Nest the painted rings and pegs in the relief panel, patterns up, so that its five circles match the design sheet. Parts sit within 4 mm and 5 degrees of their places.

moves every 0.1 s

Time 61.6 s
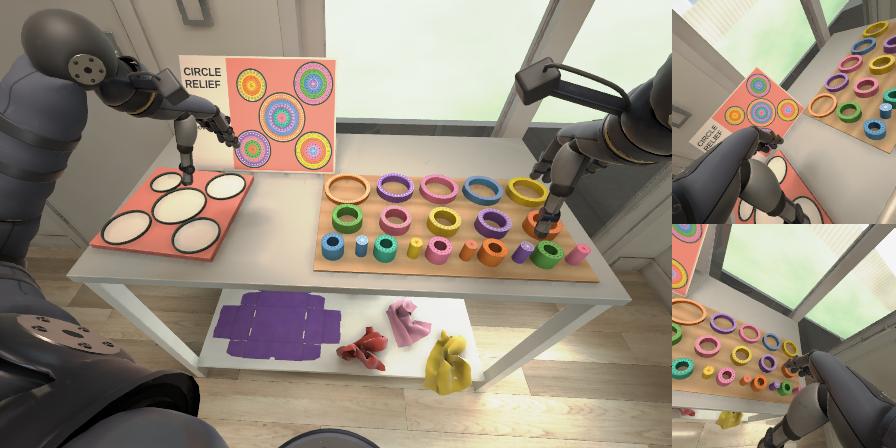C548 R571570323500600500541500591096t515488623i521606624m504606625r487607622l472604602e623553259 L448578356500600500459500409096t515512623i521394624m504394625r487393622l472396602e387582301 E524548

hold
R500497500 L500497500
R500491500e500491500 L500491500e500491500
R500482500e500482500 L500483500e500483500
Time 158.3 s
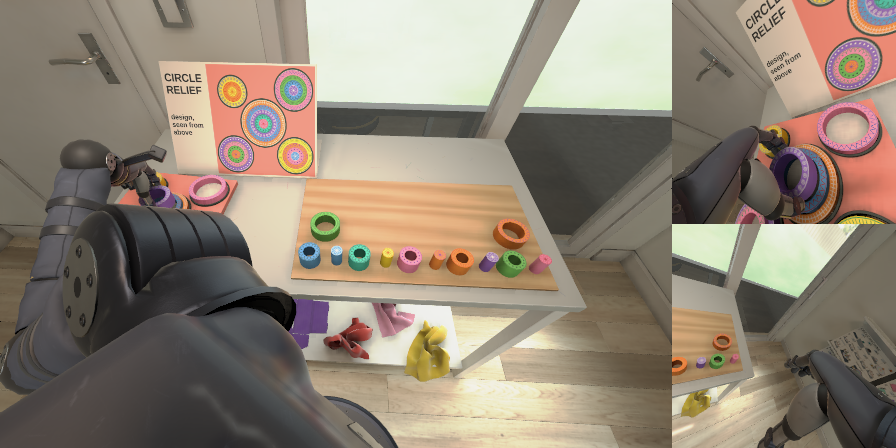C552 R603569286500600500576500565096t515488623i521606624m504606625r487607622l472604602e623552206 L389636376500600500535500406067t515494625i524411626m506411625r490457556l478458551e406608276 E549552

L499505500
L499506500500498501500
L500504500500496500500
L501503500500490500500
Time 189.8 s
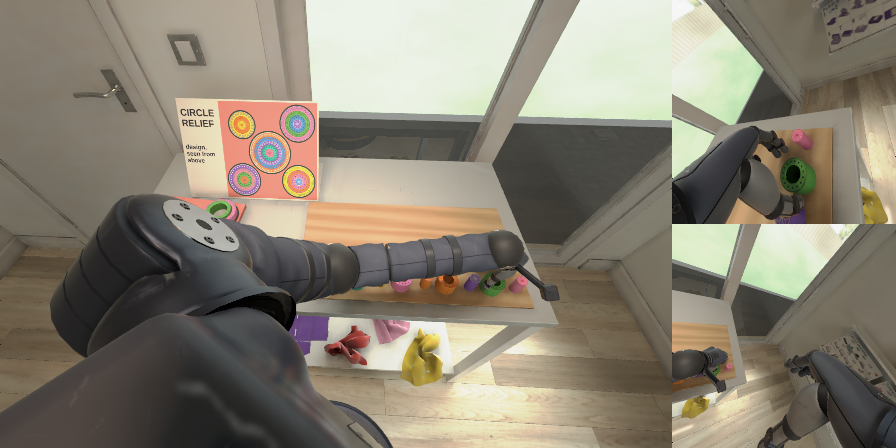C552 R603569286500600500576500565096t515488623i521606624m504606625r487607622l472604602e623551205 L601667336500600500417500444062t515492625i523415626m506415625r490460566l478461560e500621315 E549552

L500511500
hold
hold
Lt500497500i501503500m500504500
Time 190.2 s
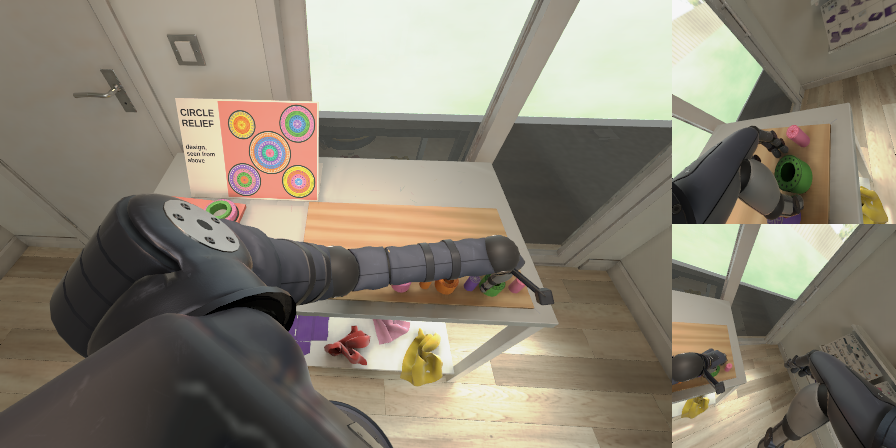C552 R603569286500600500576500565096t515488623i521606624m504606625r487607622l472604602e623551206 L601670336500600501417500444062t515492625i523415626m506415625r490460566l478461560e500621315 E549552

Lt500496500m500505500
Li500504500m500505500
Lt500496500i500505500m500505500
Lt500496500i500505500m500505500
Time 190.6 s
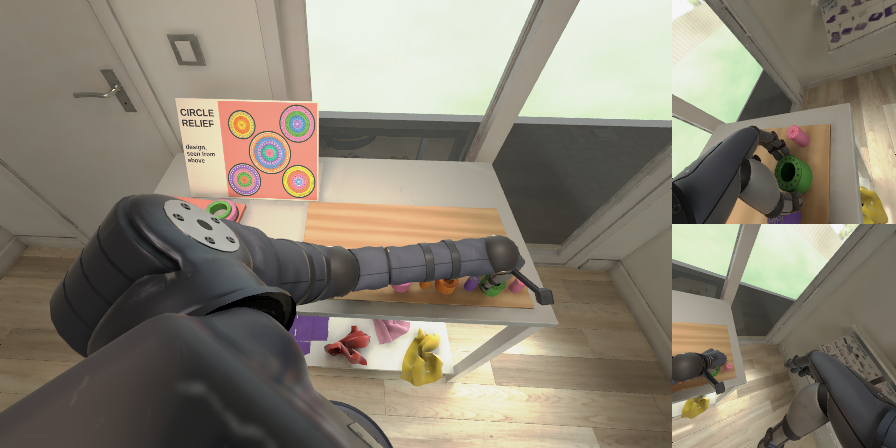C552 R603569286500600500576500565096t515488623i521606624m504606625r487607622l472604602e623551205 L601670336500600501417500444052t515488625i524420626m506420626r490460566l478461560e500621315 E549552

Li500505500m500505500
Lt500496500i500506500m500505500
Lt500496500i500506500m500505500
Lt500500499i500501500m500501500
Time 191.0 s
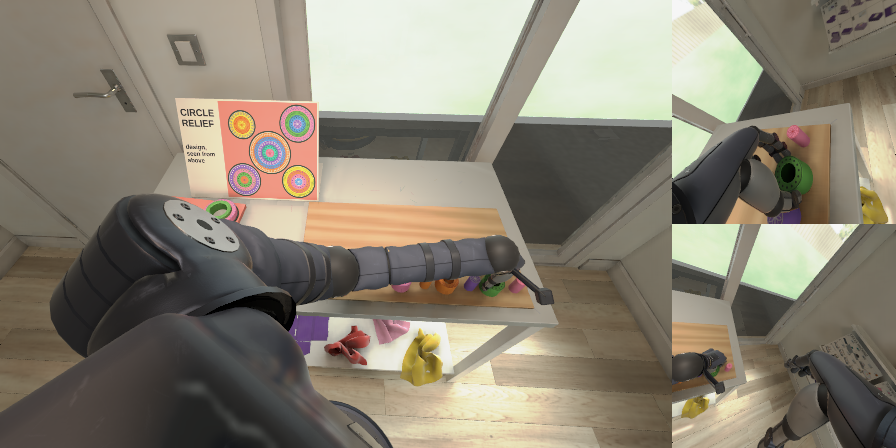C552 R603569286500600500576500565096t515488623i521606624m504606625r487607622l472604602e623551205 L601670336500600501417500444045t515486625i524425626m506426626r490460566l478461560e500621315 E549552

Lt501492499i499504499m500503499r500500499l501500499
L500497500t501483497i499507498m500506497r500500497l501500497
L500488500t502478496i499510498m500509497
L500477500i499510498r500500497l501500497
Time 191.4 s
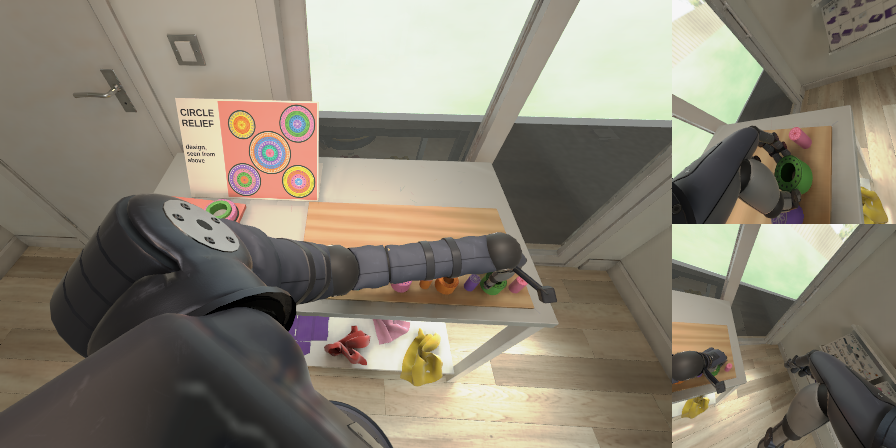C552 R603569286500600500576500565096t515488623i521606624m504606625r487607622l472604602e623551205 L601666336500600500417500444043t515484624i524425625m506427625r490460563l479461557e500621315 E549552

L500468500t501479496i499511498m500510498r500500497l501500497
L499465500
L499476500r500500497l500500498
hold
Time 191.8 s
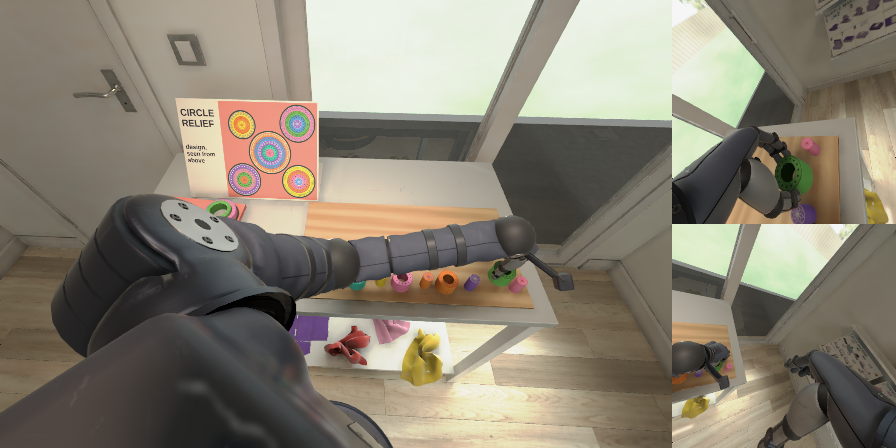C552 R603569286500600500576500565096t515488623i521606624m504606625r487607622l472604602e623551206 L601655336500600501417500444043t515484624i524426625m506427625r491460560l479461554e501619318 E549552

Lt502479496r500500497l500500498
hold
L499499501
L489499508499499500500r499499499l500499499
L476498516499497500500
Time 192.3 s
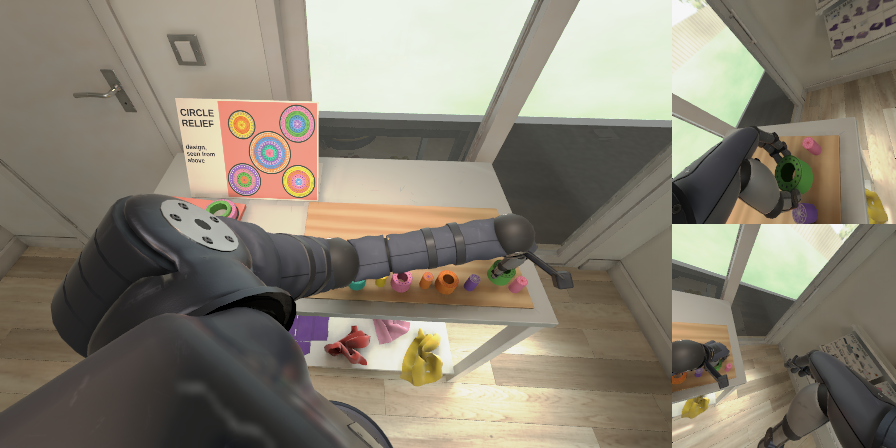C552 R603569286500600500576500565096t515488623i521606624m504606625r487607622l472604602e623551206 L599655337500600500418500443043t515484624i524426625m506427625r490460558l479460552e499619318 E549552

L463499524500494500500e468505514
L456500528500493500500r500499499l500499499
L453500530500493500500
L452500529500492500500
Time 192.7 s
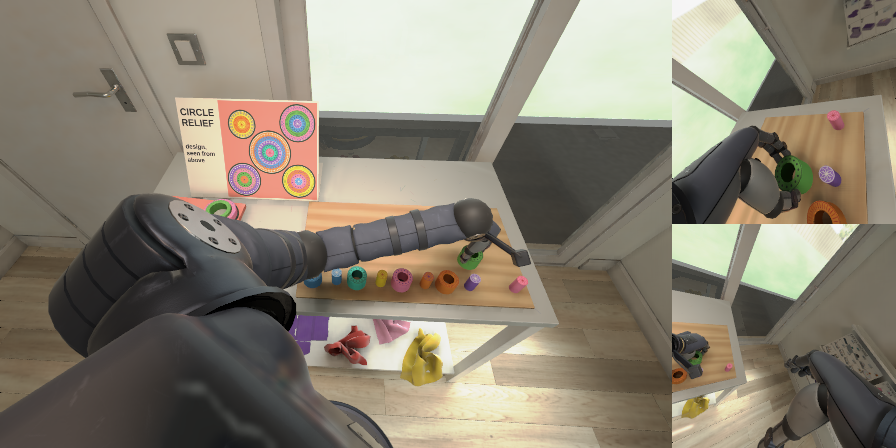C552 R603569286500600500576500565096t515488623i521606624m504606625r487607622l472604602e624551205 L582654348500600500423500436042t515484624i524426625m506427625r490459557l478459551e484621324 E549552

L452501527500492501500r500498499l500499500
L451501526500492501500
L450500526500491500500
L450500525500491500500
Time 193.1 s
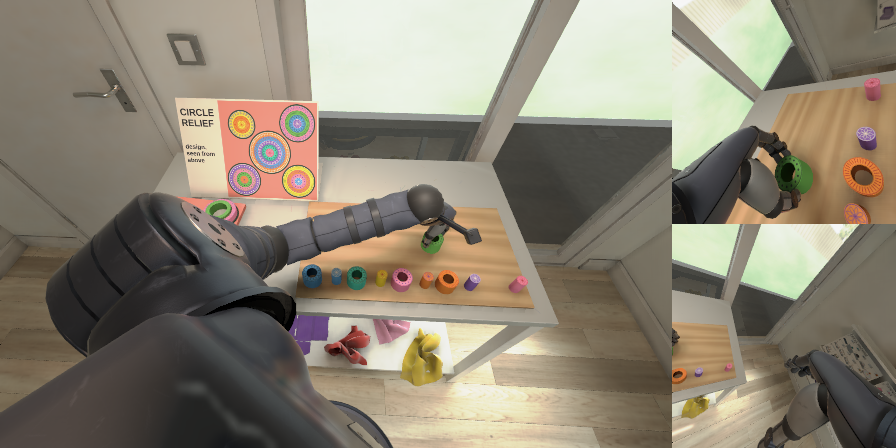C552 R603569286500600500576500565096t515488623i521606624m504606625r487607622l472604602e623551206 L560654360500600500432500427042t515484624i524426625m506427625r490457556l478458551e465621326 E549552

L450500523500491501500e458491504
L449500521500491501500e457489503
L448501520500490500500e457488500
L447501519500490500500
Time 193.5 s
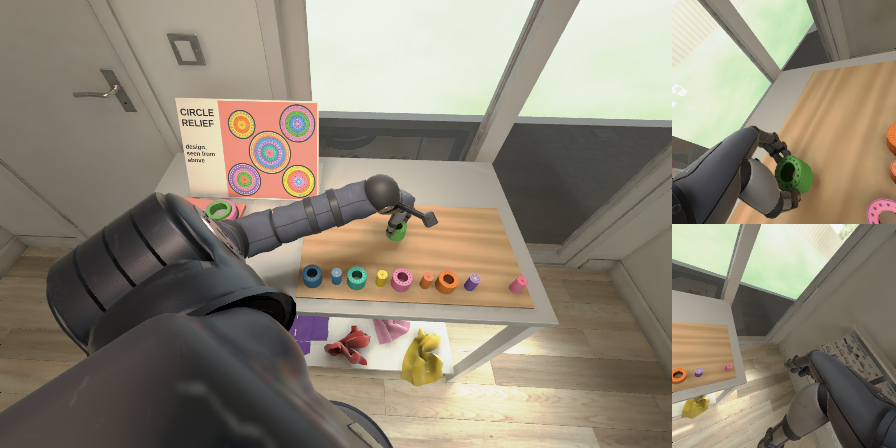C552 R603569286500600500576500565096t515488623i521606624m504606625r487607622l472604602e623551205 L539655369500600500443500418042t515484624i524426625m506427625r490457556l478458551e447617327 E549552

L447500517500490501500
L447500516500489501500
L446500515500489500500
L446500513500489500500
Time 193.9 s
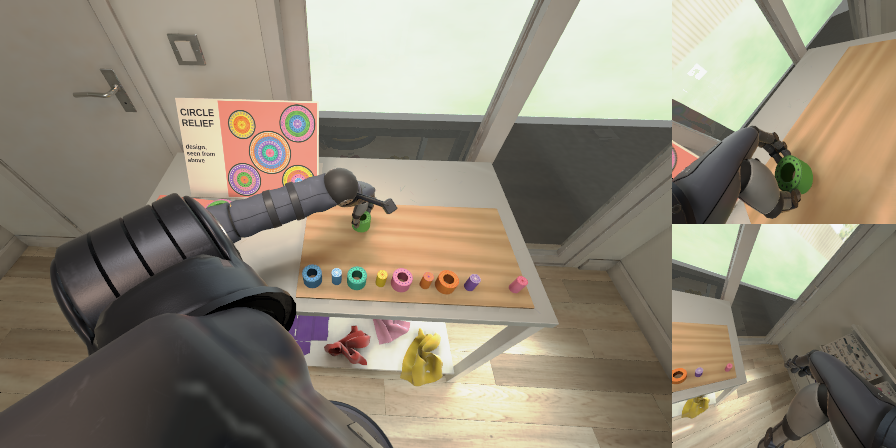C552 R603569286500600500576500565096t515488623i521606624m504606625r487607622l472604602e623551205 L516655376500600500456500410042t515484624i524426625m506427625r490457556l478458551e429610324 E549552

L446501511500489501500
L446501509500489501500
L445500508500488501500
L444500507500488501500
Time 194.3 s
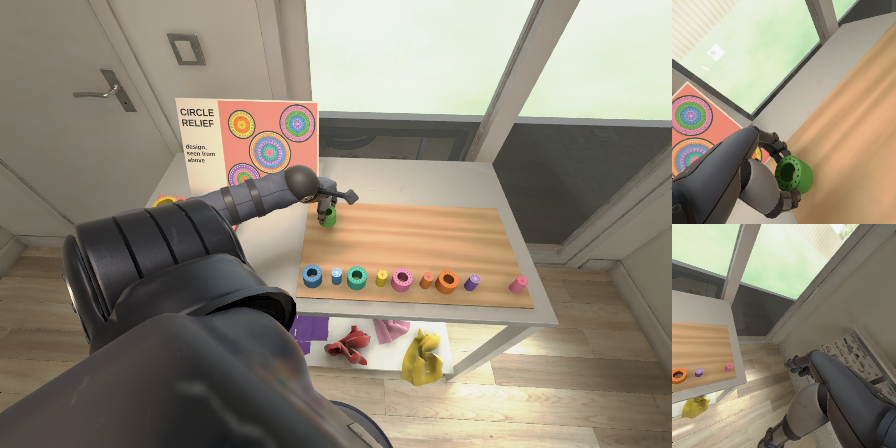C552 R603569286500600500576500565096t515488623i521606624m504606625r487607622l472604602e624551205 L492655380500600500472500404042t515484624i524426625m506427625r490457556l478458551e414602318 E549552

L444500505500488501500
L444501503500488501500t503479496i498511498m499510497
L445501501500488500500
L444501499501488501500e482493469
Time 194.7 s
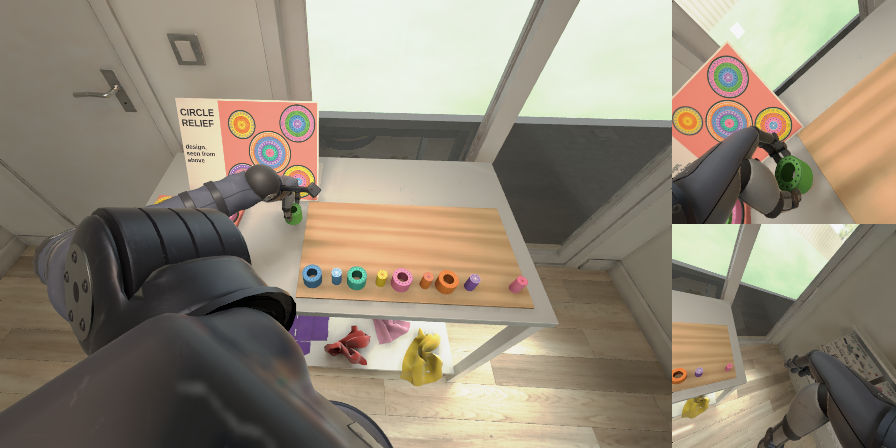C552 R603569286500600500576500565096t515488623i521606624m504606625r487607622l472604602e624551205 L468655382500600500489500401042t516484624i524426625m506427625r490457556l478458551e404598305 E549552

L444500498501488501500
L444500497500488501500
L445500495500488500500e493502466
L445500494500488500500e499510463
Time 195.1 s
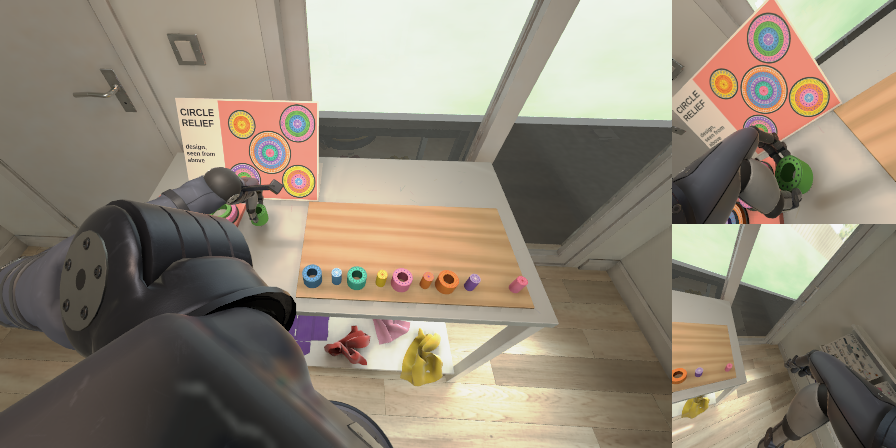C552 R603569286500600500576500565096t515488623i521606624m504606625r487607622l472604602e624551205 L444655381500600500507501400042t516484624i524425625m505427625r490457556l478458551e398596291 E549552

L445501492500488501500e504515463
L445501490500489501500t500479496m501509497e508517465
L446501489500489501500e508513469
L446501488500489501500e508511473
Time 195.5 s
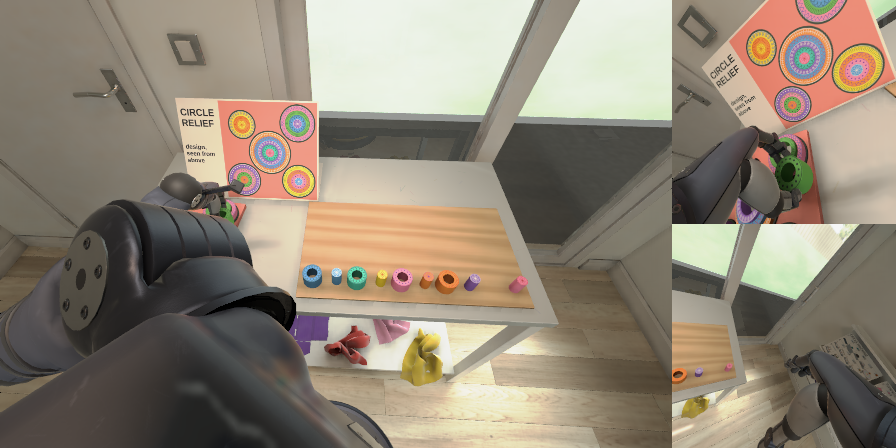C552 R603569286500600500576500565096t515488623i521606624m504606625r487607622l472604602e623551206 L421655377499600500524500403042t515484624i524426625m506427625r490457556l478458551e401602277 E549552

L446500486500489500500e507508476
L446500485500490500500e504504479
L447500484500490501500e507506482
L447501482500490501500e506504485
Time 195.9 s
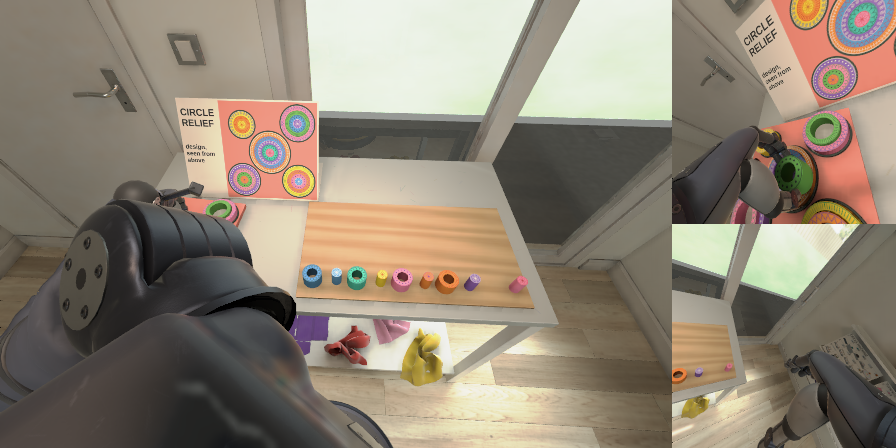C552 R603569286500600500576500565096t515488623i521606624m504606625r487607622l472604602e624551206 L397655371499600500538501408042t515484624i524426625m506427625r490457556l478458551e403605268 E549552

L448501481500490501500e502499487
L449500481500491501500e504503490
L452500480500492500500e504504492
L456501481500493500500
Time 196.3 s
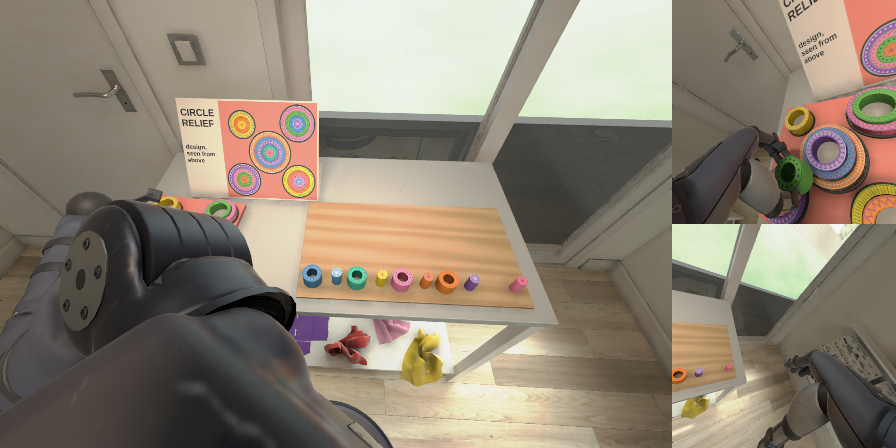C552 R603569286500600500576500565096t515488623i521606624m504606625r487607622l472604602e624551205 L376656362499600500550500414042t515484624i524426625m506427625r490457556l478458551e405606263 E549552

L465501485500494501500
L475502489500496501500
L487502494
L496500498500499500500
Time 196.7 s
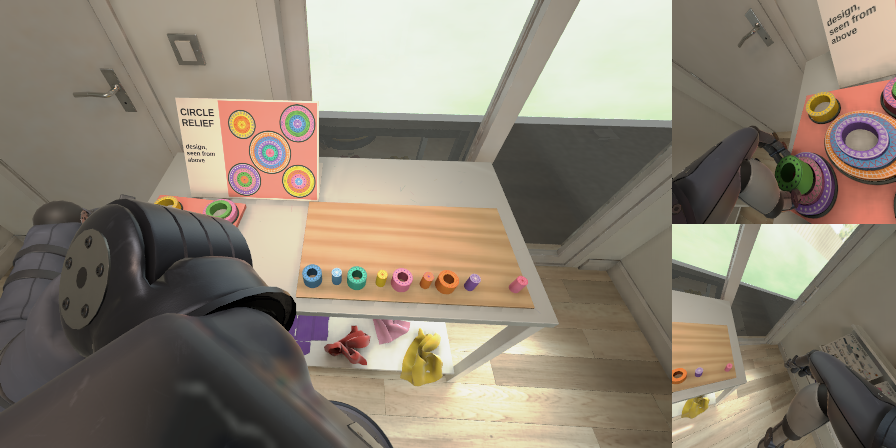C552 R603569286500600500576500565096t515488623i521606624m504606625r487607622l472604602e624551206 L364657358499600500555501417042t515484624i524426625m506427625r490457556l478458551e404604261 E549552

hold
hold
L500505500500498500500
L500510500501496500500
